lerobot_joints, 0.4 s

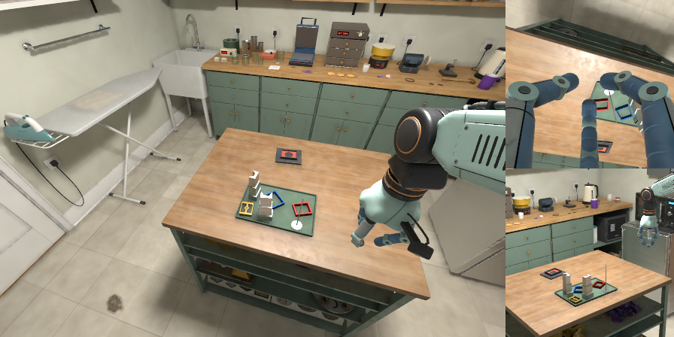R joints -22 1 112 -2 63 -65, 361 139 300, -1 0 -100, 5 100 -1, 28, tips 0 -22 147, 19 10 146, -19 10 146. Torso joints 318. Base. Head 27 43. Camera 42 248 715, 65 34 -68, 46 -89 0
{"j1.pos": -21.8, "j2.pos": 1.2, "j3.pos": 111.9, "j4.pos": -2.0, "j5.pos": 63.3, "j6.pos": -64.7, "grip.pos": 20, "thumb_x.pos": 0.0, "thumb_y.pos": -22.3, "thumb_z.pos": 146.7, "index_x.pos": 19.3, "index_y.pos": 10.4, "index_z.pos": 146.2, "middle_x.pos": -19.3, "middle_y.pos": 10.4, "middle_z.pos": 146.2, "t1.pos": 317.7, "forward.pos": 0.0, "left.pos": 0.0, "turn_left.pos": 0.0, "pan.pos": 27.4, "tilt.pos": 43.2}

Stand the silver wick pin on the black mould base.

{"j1.pos": -26.8, "j2.pos": 15.3, "j3.pos": 99.0, "j4.pos": -2.1, "j5.pos": 62.0, "j6.pos": -54.0, "grip.pos": 21, "thumb_x.pos": 0.0, "thumb_y.pos": -21.8, "thumb_z.pos": 146.1, "index_x.pos": 20.2, "index_y.pos": 11.0, "index_z.pos": 146.4, "middle_x.pos": -20.2, "middle_y.pos": 11.0, "middle_z.pos": 146.4, "t1.pos": 317.7, "forward.pos": 0.0, "left.pos": 0.0, "turn_left.pos": 0.0, "pan.pos": 27.4, "tilt.pos": 43.2}
